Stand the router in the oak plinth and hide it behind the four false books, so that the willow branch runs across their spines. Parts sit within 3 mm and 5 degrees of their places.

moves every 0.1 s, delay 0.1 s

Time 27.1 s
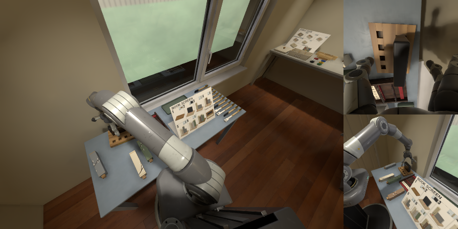C551 R391692375501600503456498590139t500417677i530625657m500579679r470625657e457580316

R514465490499485500500t500508500m500489500
R521468485499477500500t500507500m500488500
R527475481499472500500t500507500m500488500
R529482480499470499500t500507500m500488500
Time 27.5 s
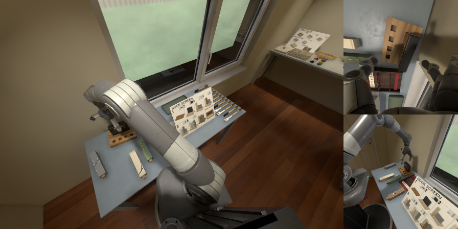C551 R398678370499600503433497574116t500426676i530625657m500566678r470625657e465567313

R530490480499469499500t500507499m500488500
R529496480499469499500t500508499m500488500
R531501481499469499500t500509500m500488500
R531505482499469499500t500509500m500495500
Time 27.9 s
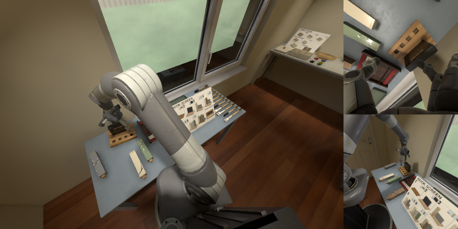C551 R412674360498600502404498529090t500436676i530625657m500549678r470625657e481552310

R531509482499469499500t500510500m500496500
R531513483499470499500t500510500
R532518484499471499500t500510500
R532522484499471499500t500503500
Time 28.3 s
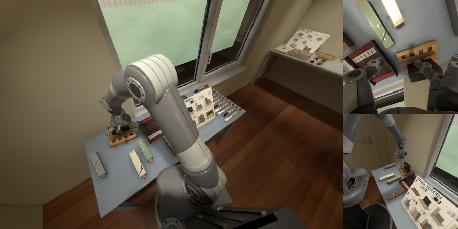C551 R426680353499600501402499482076t500447676i530625657m500546678r470625657e489547310

R530524485499473499500t500504500i500499501m500490499r500498502
R528526487500475499500t500503500i500499500m500499500r500500501
R522524490500480499500t500505499m500494499r500499501
R515517493499487499500t500503500i500502498m500504501r500500499
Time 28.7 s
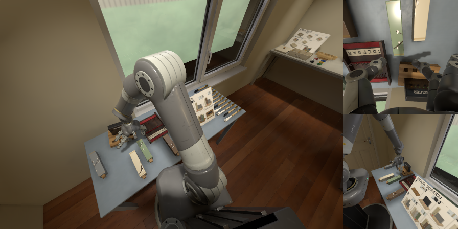C551 R438691347500600500415500447067t500451676i530621660m500541678r470624657e493546313

R509510497500493500500t500502500m500504500r500501499
Ri500505496r500503497
R501500500500500500500i500504496m500502500r500503497
Ri500502498r500504496
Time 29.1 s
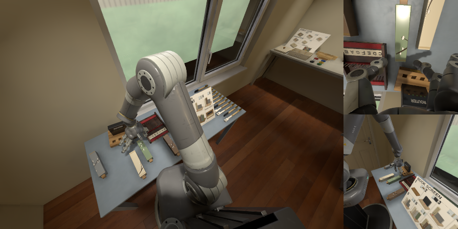C551 R440694346500600500419500441069t500452676i530624658m500545678r470621660e493547314

hold
hold
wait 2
R496507505t500505500m500495500r500504497
R492516510
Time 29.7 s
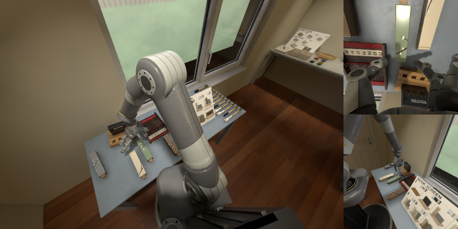C551 R440694346500600500419500442069t500452676i530625657m500545678r470621660e493547314

R492527511t500505500m500495500
R494533509t500505499i500498502m500492499r500500499
R497531505t500502500i500499500m500499500r500501499
R499526501r500501499
